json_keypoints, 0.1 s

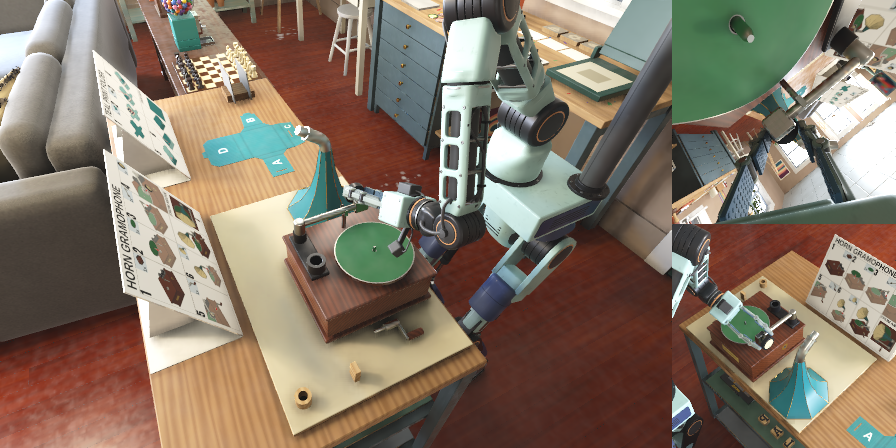R 406 -79 187, 17 -91 -38, 91 0 42, 48. Base. Camera 767 506 794, -32 -62 -72, -90 44 1
{"arm": {"points": [385.2, 30.2, 232.4, 374.8, -78.9, 172.7, 436.8, -79.0, 201.2]}, "base": [0.0, 0.0, 0.000]}

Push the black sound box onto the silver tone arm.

{"arm": {"points": [388.0, 34.1, 227.6, 382.0, -74.9, 169.7, 435.5, -75.0, 194.3]}, "base": [-0.1, 0.0, 0.000]}
